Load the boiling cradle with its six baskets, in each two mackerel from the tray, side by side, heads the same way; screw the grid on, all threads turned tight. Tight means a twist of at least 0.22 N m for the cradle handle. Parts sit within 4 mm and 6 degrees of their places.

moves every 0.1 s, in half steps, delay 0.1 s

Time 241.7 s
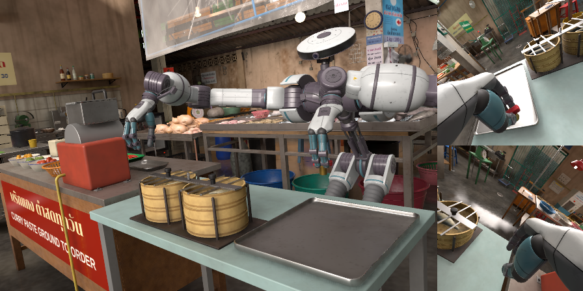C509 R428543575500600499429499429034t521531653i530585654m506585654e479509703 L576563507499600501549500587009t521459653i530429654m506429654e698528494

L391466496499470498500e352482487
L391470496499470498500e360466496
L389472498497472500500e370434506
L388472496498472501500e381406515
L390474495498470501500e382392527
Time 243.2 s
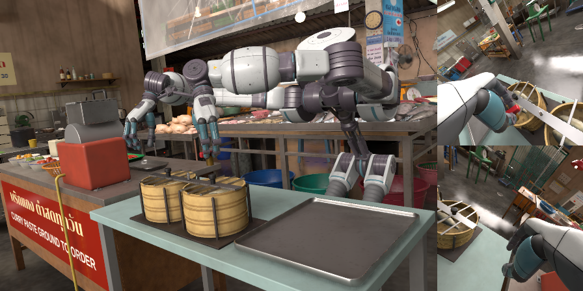C509 R428543575500600500429500429034t521531653i530585654m506585654e479508703 L490546503500600502472498596009t521458652i530428654m505429654e600494520

L427502496497482503500
L452504498497488503500
R502498499 L475504498498494501500
L487506497498496501500
hold
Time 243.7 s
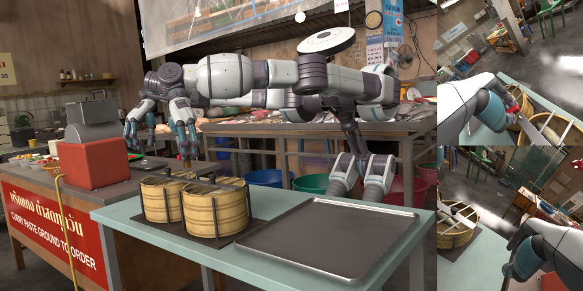C509 R428543575500600500429500429034t521531653i530585654m506585654e479508703 L475547502500600501460499592009t521458652i530428654m505429654e580499540

hold
L499500498
hold
hold
hold
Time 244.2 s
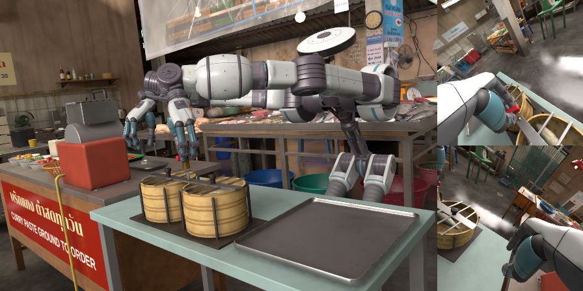C509 R428543575500600500429500429034t521531653i530585654m506585654e479508703 L475547502499600500459499591009t521458652i530428654m505429654e578499541

L502502499
L503506497
L502510496499500498500
L502510496
L502512499
L503512497
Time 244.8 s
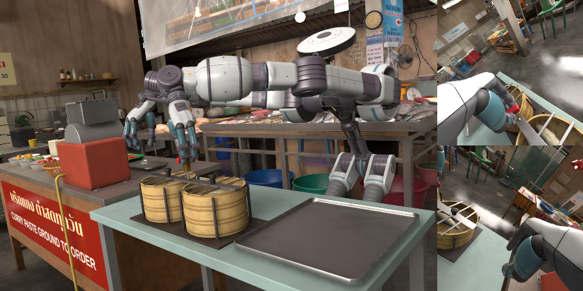C509 R428543575500600500429500429034t521531653i530585654m506585654e479508703 L475549502500600500459500591009t521458652i530428654m505429654e579500540

L502512499
L500510500
L500512500
L500512500
L500512500
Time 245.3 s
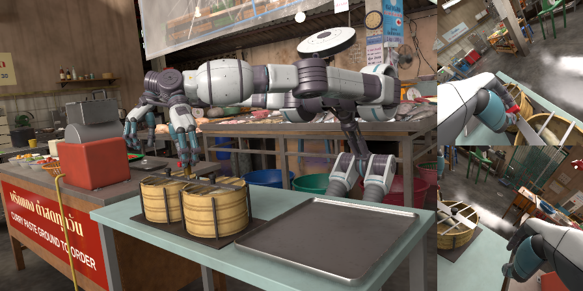C509 R428543575500600500429500429034t521531653i530585654m506585654e479508703 L475552501500600500459500591009t521458652i530428654m505429654e579502539

L500510500
L500510500
L500508500
L500506500
hold
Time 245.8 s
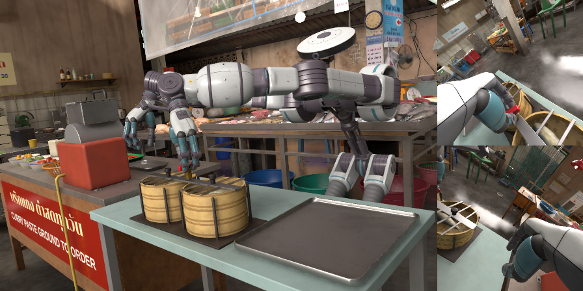C509 R428543575500600500429500429034t521531653i530585654m506585654e479508703 L475554501500600500459500591009t521459652i530429654m505430654e579503539

hold
L497504497500538500500
L497504497500576500500
L499504496500602500500e608484396
L497504497501612502500
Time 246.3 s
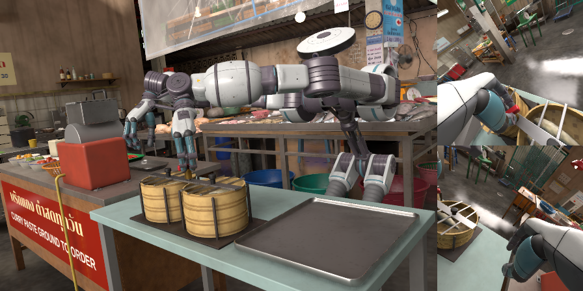C509 R428543576500600500429500429034t521531653i530585654m506585654e479508703 L475554502500600499483501598009t521459652i530429654m505430654e586502531

L499504498503616500500e605504411
L499506498503614500500
L500504497501590502500e572522446
L499504496503548503500
L499504496
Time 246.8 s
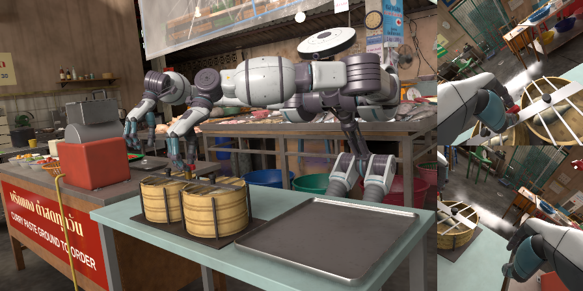C509 R428543575500600500429500429034t521531653i530585654m506585654e479508703 L475554502500600499571501570009t522459653i530429654m505431654e609503512

L499504496501502502500
hold
L501504494500498500500t502473491i499516494m501509496
L503502495500484500500t501491498i499506498m501503499
L508500491500470500500t500501500i500499500m500499500
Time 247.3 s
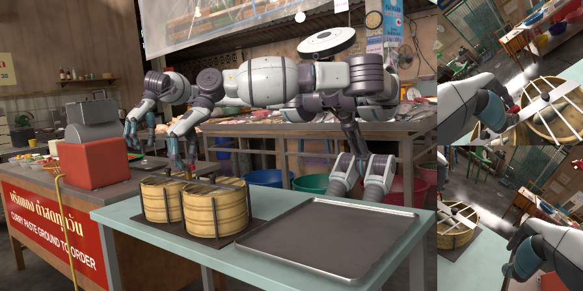C509 R428543575500600500429500429034t521531653i530585654m506585654e479508703 L475554502499600500572501569010t522460653i530429654m505431654e611504510

L517500483500462500500
L522500474500460500500i500499500e491484508
L519500461500460500500t499499499m500500499
L508498450500460500500t499500499i500497500m500498499
L488500445499460498500t499503499i500493500m500491500
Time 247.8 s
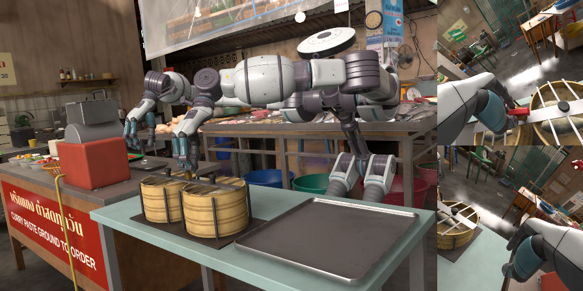C509 R428543575500600500429500429034t521531653i530585654m506585654e479508703 L479554496499600500546500589016t523465653i530427654m505429653e609501512

L469502450499462498500t499506500i500489501m500487501
L450502474499472498500t499510500i500488501m501486501
L443502497t500512500i500488500m501488501
L450500528498496501500t501512500i500491500m501491501e443500547
L467500545t502510500m500495500e467494529
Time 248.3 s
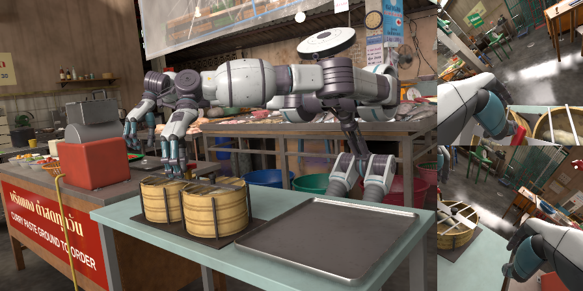C509 R428543575500600500429500429034t521531653i530585654m506585654e479508703 L470554488500600501524499597045t519476653i530411655m506411655e594503523

L493500555t503509500e495492504
L519502552e523490481
L542498533t500504500
L557498513t499501500
L555502486502500499500t498499501
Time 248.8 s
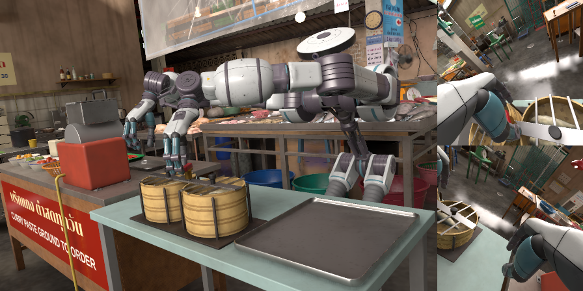C509 R428543575500600500429500429034t521531653i530585654m506585654e479508703 L473554499499600499524501597056t523484653i530408655m506407655e595501523

L545502463t498498501
L522502448t498496500
L498502444t497495500e500502500
L471502452t498494500
L452500467t499493500
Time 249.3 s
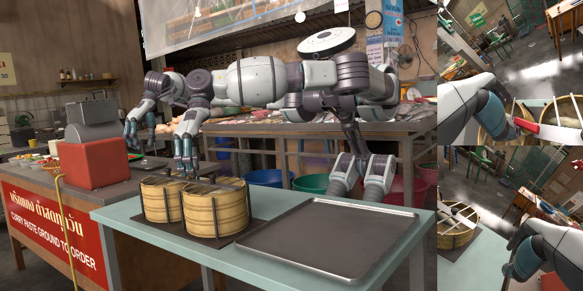C509 R428543575500600500429500429034t521531653i530585654m506585654e479508703 L479554489500600500524500597055t520483653i530407655m506407655e603501516

L444502494
L444500517t502495500
L460500543t503497500
L480500558t503500500
L509500558t503502500e511484491
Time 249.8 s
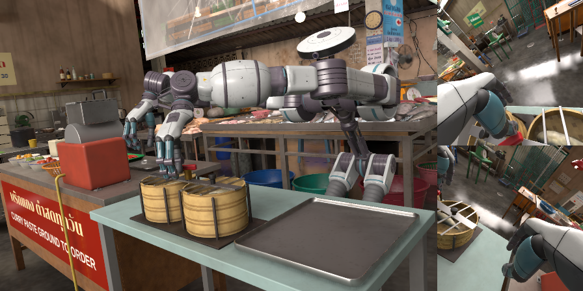C509 R428543575500600500429500429034t521531653i530585654m506585654e479508703 L468555490500600501524499597047t519475653i530407655m506407655e590504526

L532502549t502504500
L552500525t501505500
L557500503
L552500472t498504500
L537502454t496502500
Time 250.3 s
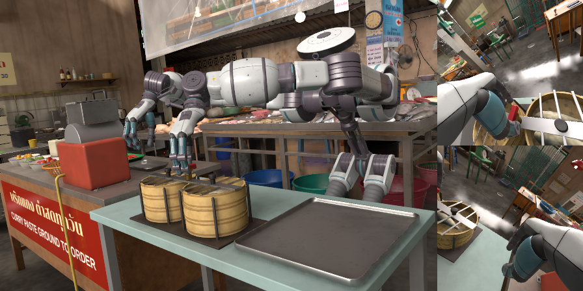C509 R428543575500600500429500429034t521531653i530585654m506585654e479508703 L477555499499600499524501597051t525479653i530407655m506407655e599501519

L513500443e512502490
L487500443t497498500e485500510
L461500459t498497500
L445502478t500496500
L441502507
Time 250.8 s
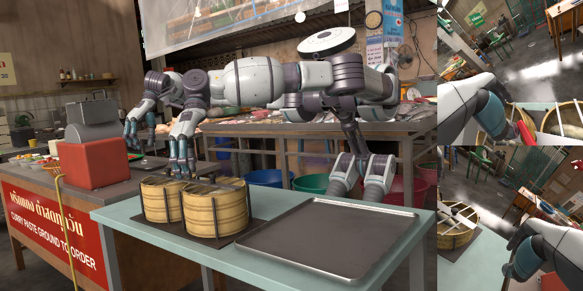C509 R428543575500600500429500429034t521531653i530585654m506585654e479508703 L476555487500600501524499597053t519481653i530407655m506407655e600502518

L449500529t503496500
L469500551
L491500559t503500500
L520500553t502503500e523486481
L543502540t501504500e539482465
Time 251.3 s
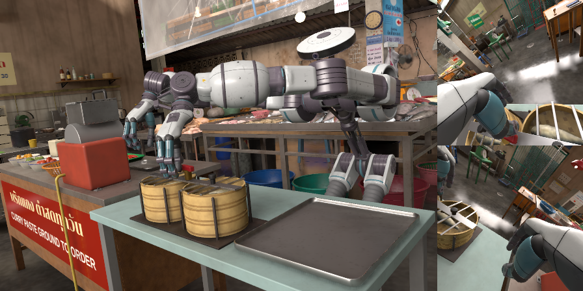C509 R428543575500600500429500429034t521531653i530585654m506585654e479508703 L467555496500600500524500597047t522475653i530407655m506407655e590504526

L555500514t500504500
L556502490t499504500
L545498463t497503500
L528500449
L500500443t497499500e497504500
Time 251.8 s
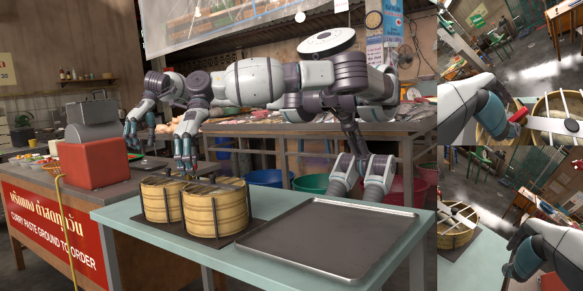C509 R428543575500600500429500429034t521531653i530585654m506585654e479508703 L479555497499600499524501597053t524481653i530407655m506407655e602501517

L477502447t498497500e476502517
L454502466t499496500
L444502489498498501500t500495500
L446498519498490501500t502496500
L461498540498480501500t503497500
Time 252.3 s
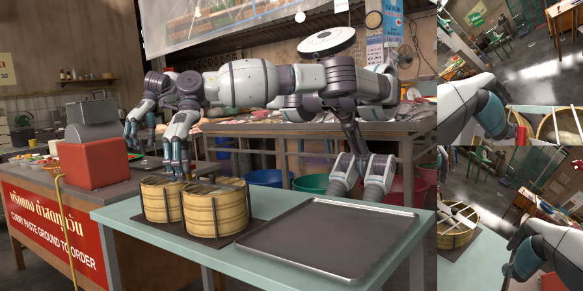C509 R428543575500600500429500429034t521531653i530585654m506585654e479508703 L471555486500600501523499597051t518479653i530407655m506407655e595503522

L489500556497470500500
L515502560497462500500t503502500
L543502550497460500500e506486498
L561500533500460500500t500504501
L564498509502460499500
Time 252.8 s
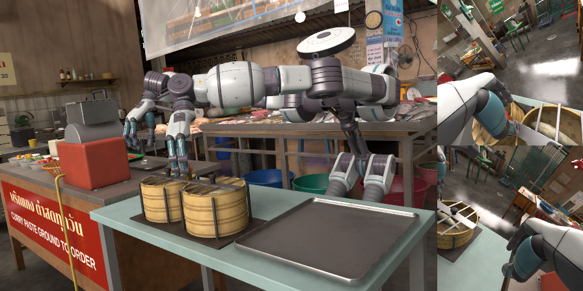C509 R428543576500600500429500429034t521531653i530585654m506585654e479508703 L473556499499600499494501600048t524476653i530407655m506407655e588503529

L550498495502460499500t498503500
L503502503502460499500t497501500
L460502517500464497500t497499499
L454502522500476497500
L477500513t500497500
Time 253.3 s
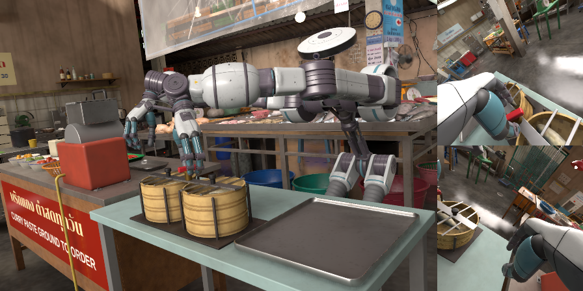C509 R428543575500600500429500429034t521531653i530585654m506585654e479508703 L476556501499600501462499592052t521480653i530407655m506407655e583504534

hold
hold
hold
hold
hold
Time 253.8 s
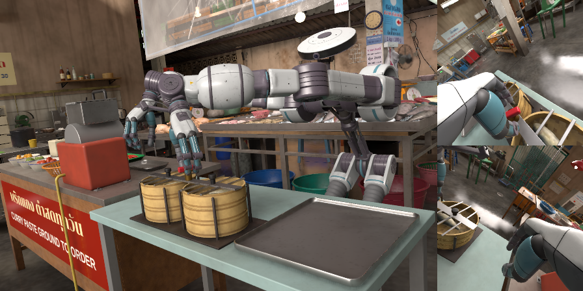C509 R428543575500600500429500429034t521531653i530585654m506585654e479508703 L475555501500600500460500592050t521477653i530407655m506407655e579505539

L497502503
L497500503
hold
L498500501
hold
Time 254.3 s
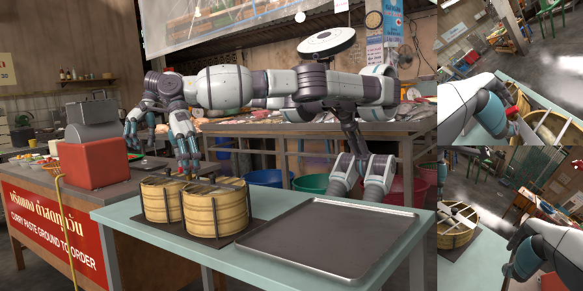C509 R428543575500600500429500429034t521531653i530585654m506585654e479508703 L474556502500600500460500592050t521477653i530407655m506407655e578505539

hold
L504498499t500498500i500503500m500502500
L504496499t500495500i500506500m500505500
L504496499t500495500m500505500
Lt500495500i500506500m500505500
Lt500495500i500506500m500505500
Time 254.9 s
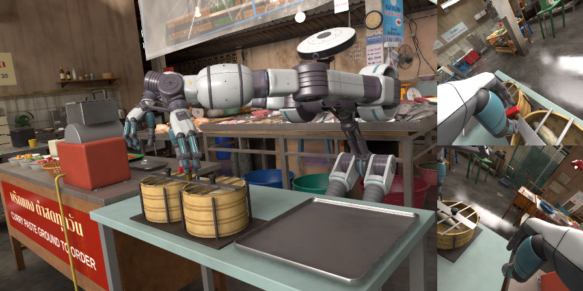C509 R428543575500600500429500429034t521531653i530585654m506585654e479508703 L475555502500600500460500592040t521473653i530413655m506412654e579504539

Lt500495500i500506500m500505500
Lt500495500i500506500m500505500
Lt500495500i500506500m500505500
Lt500495500i500506500m500505500
Lt500495500i500506500m500505500
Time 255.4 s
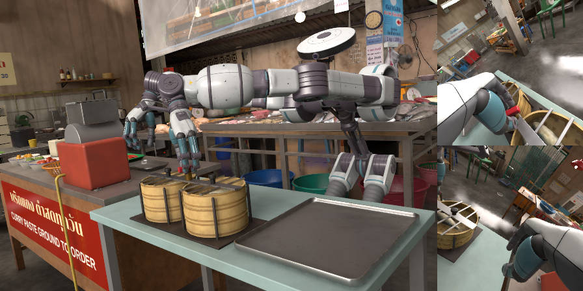C509 R428543575500600500429500429034t521531653i530585654m506585654e479508703 L475555502500600500460500592024t522466654i530423655m506420655e579504538

Lt500495500i500506500m500505500
Lt500495500i500507500m500505500
Lt500494500i500502499m500505500
L498500501500504500500t500493498i499506498m500502499
L498502501500530500500t502479493i499515494m500506497e530486465
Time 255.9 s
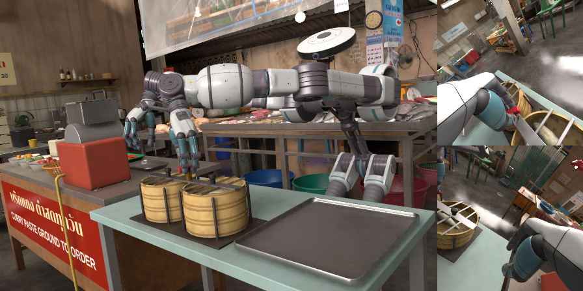C509 R428543575500600500429500429034t521531653i530585654m506585654e479508703 L475555502500600500460500592013t522460654i530428655m506426655e579504538

L498502501500560500500t504468486i499524490m501510494
L500500500500586500500t504465485i499527488m501512494e588476412
L500500500501600502500t504465485i498528488m501513495
L500500500503602500500i498527488m500512495
L500500500503596500500e587512429
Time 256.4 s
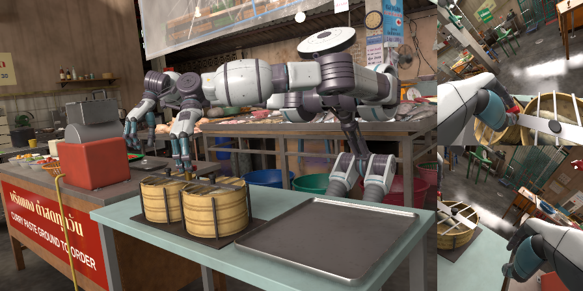C509 R428543575500600500429500429034t521531653i530585654m506585654e479508703 L475555502500600499522501598010t522458653i532429655m506427654e594501523

L501502502503584500500t504464484
L503500500501572502500e558512457
L503502500501560502500
L502502499503552500500
L502502499503548500500t501465485i501530487m501507496
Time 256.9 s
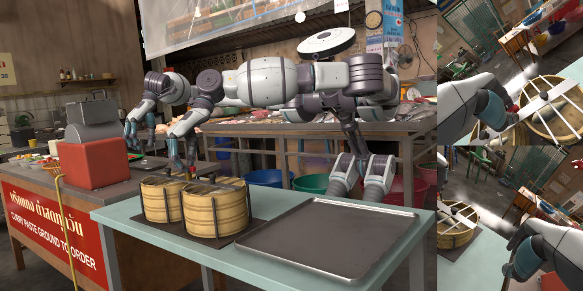C509 R428543575500600500429500429034t521531653i530585654m506585654e479508703 L475555503500600499576501565009t524458653i528427655m505430653e610504511

L503502497503544500500
L502502499502540499500
L502502499502538499500t499465485e508512494
L503502500502536499500
L503502500502534499500
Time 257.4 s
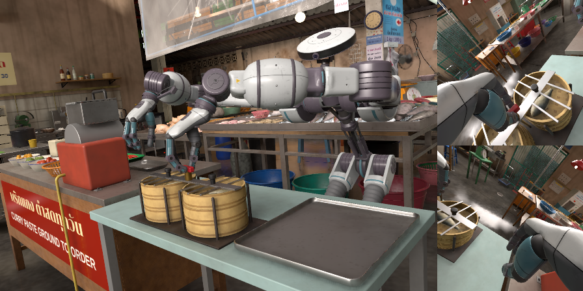C509 R428543575500600500429500429034t521531653i530585654m506585654e479508703 L475555503500600500594500534008t525458653i529427656m506431653e615509507

L502502499502528499500t497465484m500506497
L502502499502520499500
L502502499502514499500
L502502499502514499500
L502502499500514500500
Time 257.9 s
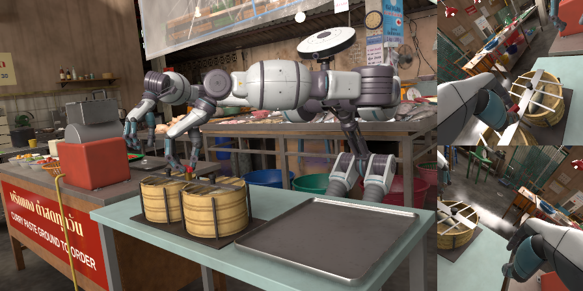C509 R428543575500600500429500429034t521531653i530585654m506585654e479508703 L475555503500600500599500516008t525458653i529427656m505431653e615512507

L502502499500514500500t496465485i500531486m501505498
L503502500500514497500
L502502499500514497500
L502502499500514497500t495465484
L503502497502514499500
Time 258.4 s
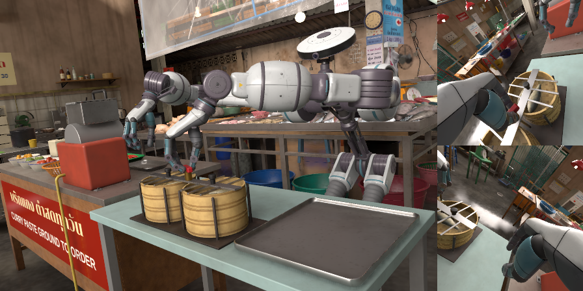C509 R428543575500600500429500429034t521531653i530585654m506585654e479508703 L475555503500600500600500505008t526458653i527426656m506432653e615514507

L503504497502514499500
L503502497500514500500t493465484m500503498
L504502499499522498500
L503504497500532497500e482508510
L503504497500536497500
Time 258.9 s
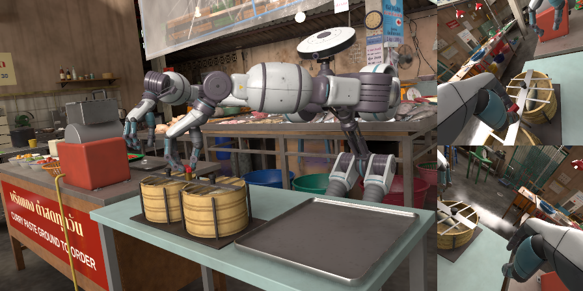C509 R428543575500600500429500429034t521531653i530585654m506585654e479508703 L475555503499600500600501494008t525457653i527426656m506431653e614516507

L503504497500538497500t492466484m500503499
L500500500500494500500
hold
L502500499500488500500t491465484i502533485
hold
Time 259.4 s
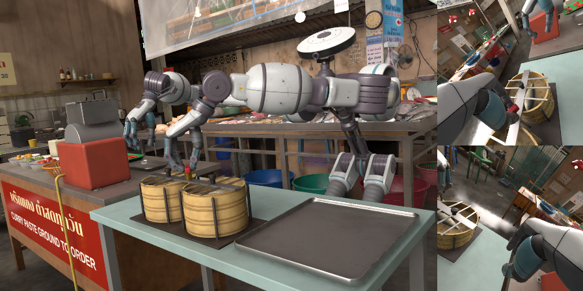C509 R428543575500600500429500429034t521531653i530585654m506585654e479508703 L476555503499600500599501486009t524458653i527426656m505431653e613517508

hold
Lt497474490i501525490m501503499
Lt497491497i501509497m500501499
Lt499500500i500499500m500499500
Lt499500500
Lt499500500m500499500
Lt499501500i500500499m500499500
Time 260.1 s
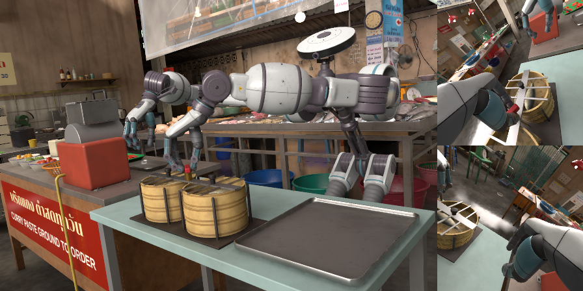C509 R428543575500600500429500429034t521531653i530585654m506585654e479508703 L476555503499600500599501485013t524460653i528424656m506429653e612517508

Lt499503499i500498499m500497500
Lt498506499i500493499m500493500
Lt498509500i501490499m500489501
Lt498509500i502491499m500488501
Lt499508500i502493500m500489501
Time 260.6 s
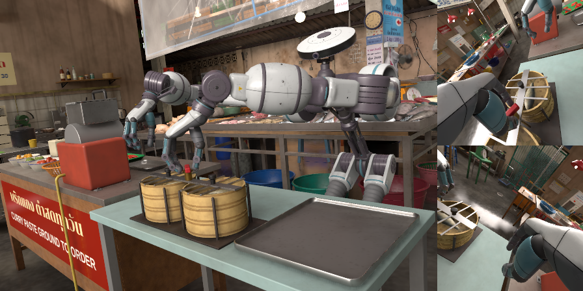C509 R428543575500600500429500429034t521531653i530585654m506585654e479508703 L476555503500600500599500485029t523468653i528416655m506420654e612517508

hold
hold
hold
L500498500
L500488500
L500474500
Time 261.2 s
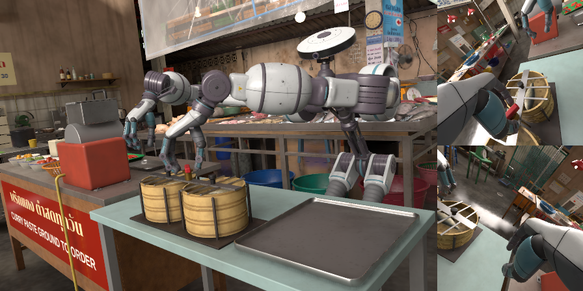C509 R428543575500600500429500429034t521531653i530585654m506585654e479508703 L476555503500600500599500485042t522474653i530411655m506411654e612517508

L502454499
L505442493e498466504
L513446484500494500500
L524460473500486500500
L543478449500478500500
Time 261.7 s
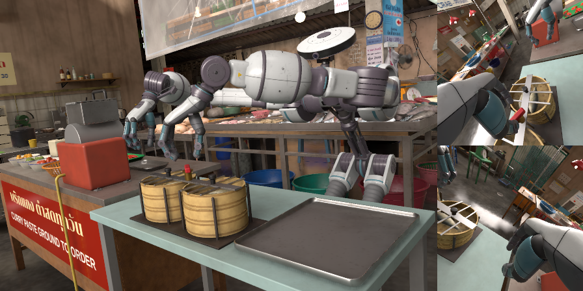C509 R428543575500600500429500429034t521531653i530585654m506585654e479508703 L477544502499600500599501486042t522474653i530411655m506411654e612511508

L558482429500470500500e566482469
L568486416500466500500e570480468
L571486416500464500500e567482471
L571484416500464500500e568482475
Re499504498 L572490415500464500500e566488477
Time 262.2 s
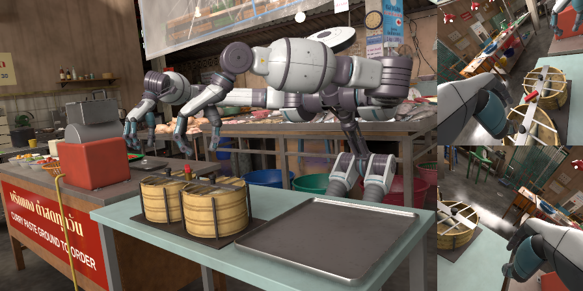C509 R428542575500600499429499429034t521531653i530585654m506585654e479507703 L491539484499600500599501512042t522474653i530411655m506411654e627507502

L571486413500464500500e562486480
L572490415500464497500e558488486
L565482421499466498500e550484488
L559484431499470498500e541484493
L545494450500478500500
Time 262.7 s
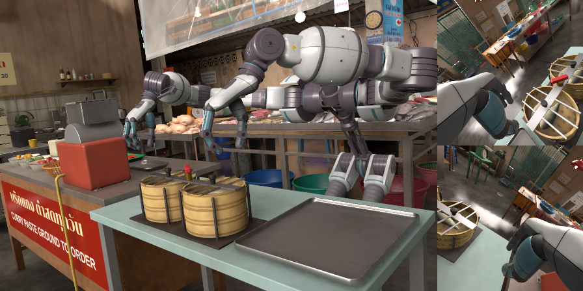C509 R428543575500600500429500429034t521531653i530585654m506585654e479508703 L508536463500600500591500542042t522474653i530411655m506411654e642503497

L527494467500486500500
L511500485
hold
hold
hold
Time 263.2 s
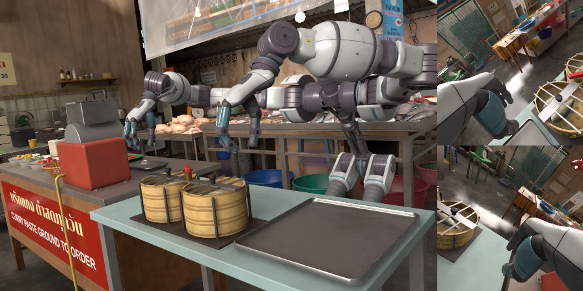C509 R428543575500600500429500429034t521531653i530585654m506585654e479508703 L515535455500600501585500552042t522474653i530411655m506411654e647502496

hold
hold
hold
L503498497
hold
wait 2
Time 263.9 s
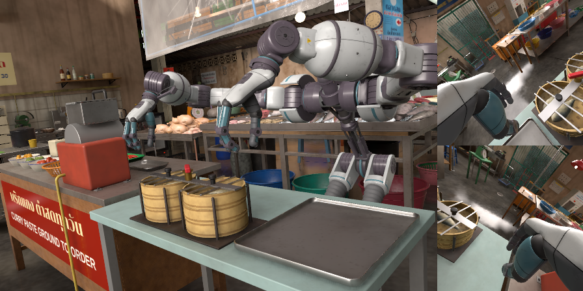C509 R428543575500600500429500429034t521531653i530585654m506585654e479508703 L515534455500600500586500552042t522474653i530411655m506411654e647502496

hold
hold
hold
hold
hold
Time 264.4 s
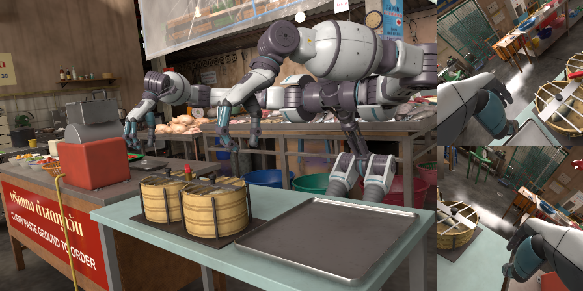C509 R428543575500600500429500429034t521531653i530585654m506585654e479508703 L515534455500600500586500552042t522474653i530411655m506411654e647502496

hold
hold
hold
hold
hold
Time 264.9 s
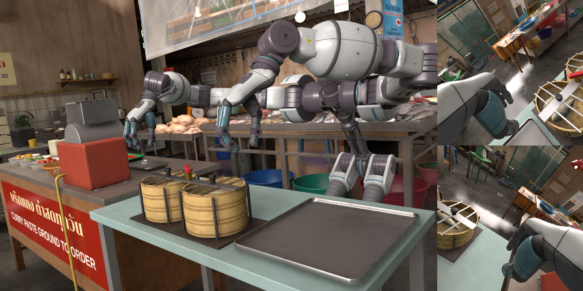C509 R428543575500600500429500429034t521531653i530585654m506585654e479508703 L516534455500600500586500552042t522474653i530411655m506411654e647502496

done
